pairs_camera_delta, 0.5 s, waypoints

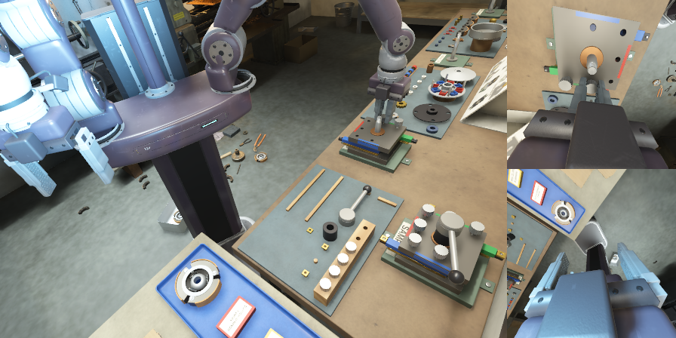R -298 18 478, 16 73 67, -98 20 2, 94. L 385 -156 841, 16 72 67, -71 -39 59, 20. Base. Camera 613, -16 -73 -67

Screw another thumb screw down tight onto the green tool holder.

R: position x=+0 y=+1 z=+0 rotation rx=+0.0 ry=-0.3 rz=-0.2 | L: position x=+0 y=+0 z=+0 rotation rx=+5.6 ry=+26.7 rz=+25.3 grip=+15 | base forward=+0 left=+0 turn_left=+0.0
